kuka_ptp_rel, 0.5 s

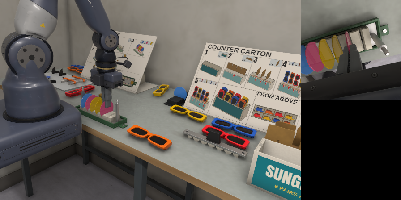R joints 17 22 131 0 26 -18, 284 -67 863, 0 0 -100, 2 -100 0, 1. Torso joints 498. Base. Camera -250 -661 1180, 75 56 -35, 62 -79 5

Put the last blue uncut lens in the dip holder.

PTP_REL {A1 -0.21, A2 -1.92, A3 -0.29, A4 -0.02, A5 2.20, A6 0.23}
GRIP(11.9)
